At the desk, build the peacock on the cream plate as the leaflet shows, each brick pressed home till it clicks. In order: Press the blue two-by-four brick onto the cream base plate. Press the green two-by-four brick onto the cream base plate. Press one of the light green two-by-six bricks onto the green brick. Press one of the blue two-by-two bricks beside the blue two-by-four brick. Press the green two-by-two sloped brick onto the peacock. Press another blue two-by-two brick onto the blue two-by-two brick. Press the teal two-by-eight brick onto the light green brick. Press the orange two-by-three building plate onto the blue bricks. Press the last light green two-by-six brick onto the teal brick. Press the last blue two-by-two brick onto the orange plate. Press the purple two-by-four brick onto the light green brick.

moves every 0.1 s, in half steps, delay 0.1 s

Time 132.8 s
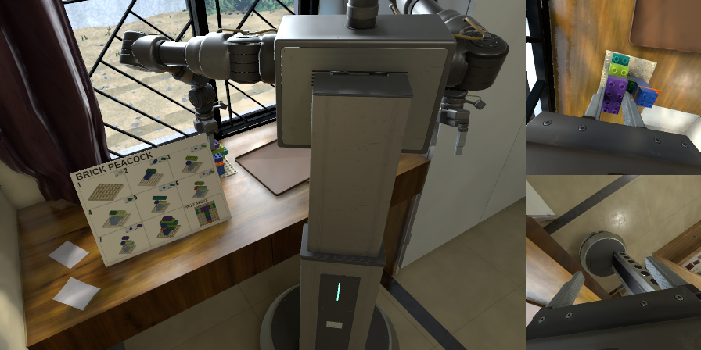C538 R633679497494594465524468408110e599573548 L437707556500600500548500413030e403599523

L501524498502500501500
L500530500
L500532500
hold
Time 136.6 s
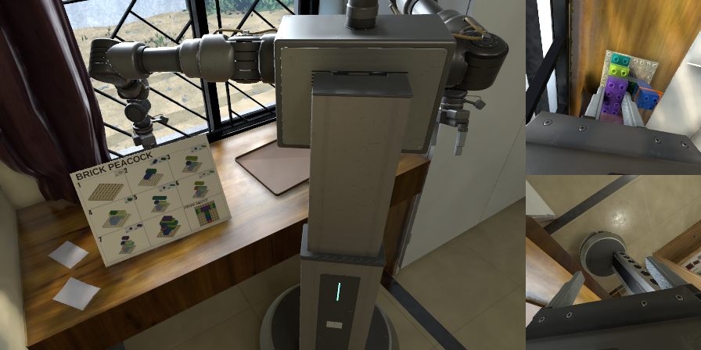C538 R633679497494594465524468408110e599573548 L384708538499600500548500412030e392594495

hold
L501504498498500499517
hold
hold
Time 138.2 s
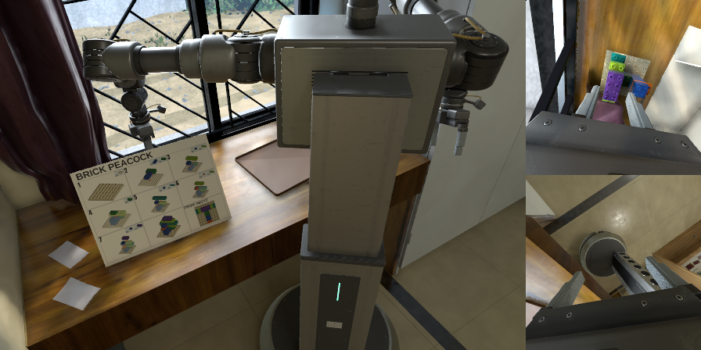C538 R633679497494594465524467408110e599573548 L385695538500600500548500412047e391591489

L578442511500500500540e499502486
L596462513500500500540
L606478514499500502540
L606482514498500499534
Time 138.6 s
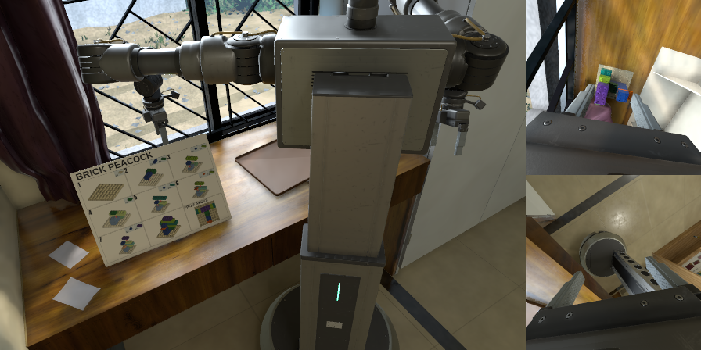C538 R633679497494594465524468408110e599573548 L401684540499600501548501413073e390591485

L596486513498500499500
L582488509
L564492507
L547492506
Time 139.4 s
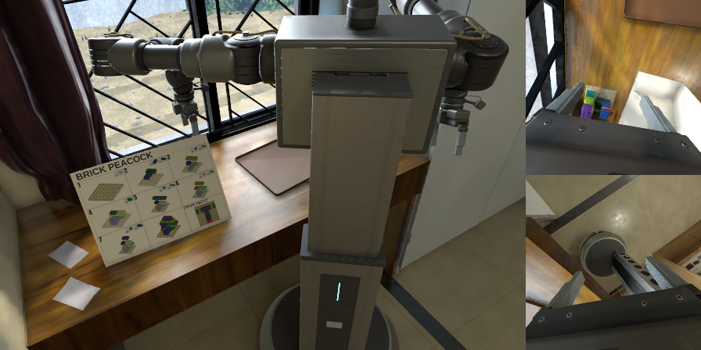C538 R633679497494594465524467408110e599573548 L425681543499600500549500413099e392591497

hold
hold
hold
hold
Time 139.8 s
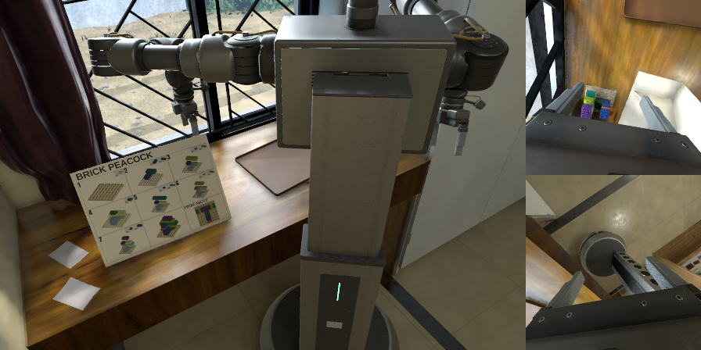C538 R633679497494594465524468408110e599573548 L424681543500600500548500413099e392591497

hold
hold
hold
hold
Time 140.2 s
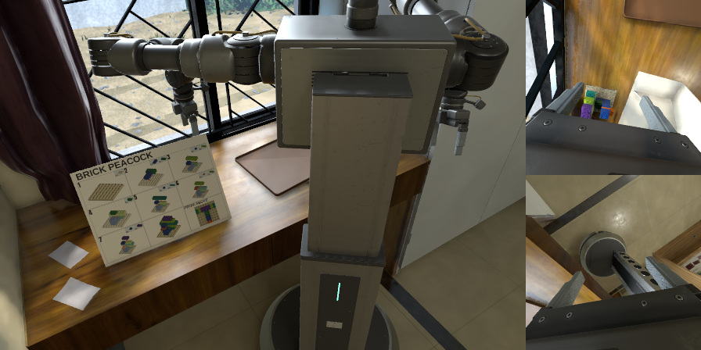C538 R633679497494594465524468408110e599573548 L424681543500600500548500413099e392591497

done
